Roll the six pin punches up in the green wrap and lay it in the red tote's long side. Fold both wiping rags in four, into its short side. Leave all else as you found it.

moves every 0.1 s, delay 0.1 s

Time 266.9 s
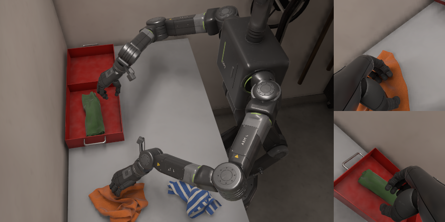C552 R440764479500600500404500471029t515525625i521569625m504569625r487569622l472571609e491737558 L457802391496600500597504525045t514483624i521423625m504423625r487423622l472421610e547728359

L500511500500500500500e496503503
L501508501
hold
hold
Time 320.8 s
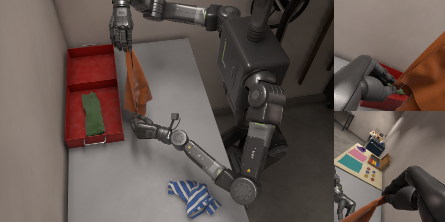C552 R465691471502590456504456410000t515545625i522551626m505549626r487547622l472549609e488712560 L468766452457525587590520539000t513456624i522450626m503454625r487453622l473451609e568762367

Lt507462477
Lm503515492
hold
hold
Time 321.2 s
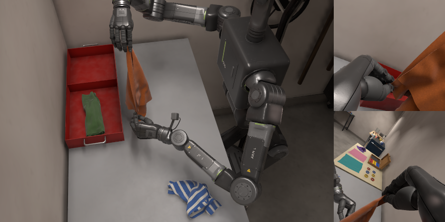C552 R465691471502590456504456410000t515545625i522551626m505549626r487547622l472549609e488712560 L468766452457525587590520539000t513454623i522449626m503450627r487453622l473452609e568762367

Lm502516491
hold
hold
hold
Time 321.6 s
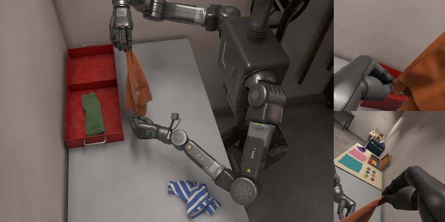C552 R465691471503590456504456410000t515545625i522551626m505549626r487547622l472549609e488712560 L468766452457525587590520539000t512454623i522449626m502449628r487453622l473452609e568762367

hold
hold
hold
hold
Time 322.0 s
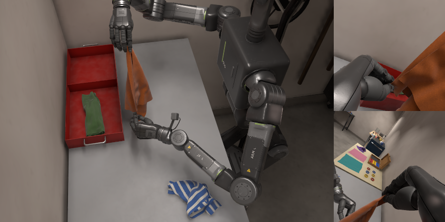C552 R465691471503590456504456410000t515545625i522551626m505549626r487547622l472549609e488712560 L468766452457525587590520539000t512454623i522449626m502449628r487453622l473452609e568762367

hold
hold
B499501500
B491505499
B477512497
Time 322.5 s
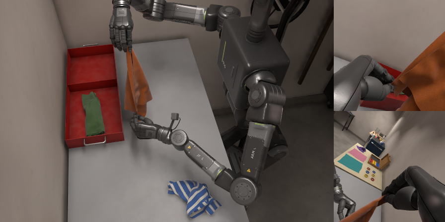C552 R465691471503590456504456410000t515545625i522551626m505549626r487547622l472549609e489712560 L468766452457526587590520539000t512454623i522449626m502449628r487453622l473452609e569762366

B463520495
B455525494
B453526494
B459523494
